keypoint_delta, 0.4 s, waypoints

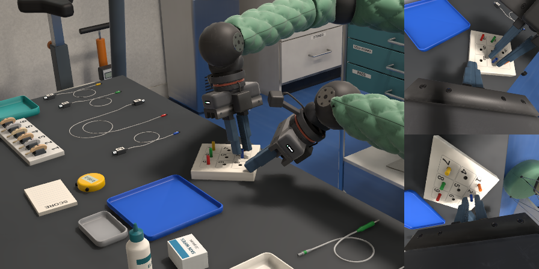R 44 592 1218, 14 97 -21, 83 0 56, 15. L 62 602 1155, -74 64 21, 28 0 96, 0. Camera 1437, -2 42 91, 100 6 0

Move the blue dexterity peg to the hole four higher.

R499506500501500500501500500 L499504500503502504500502495
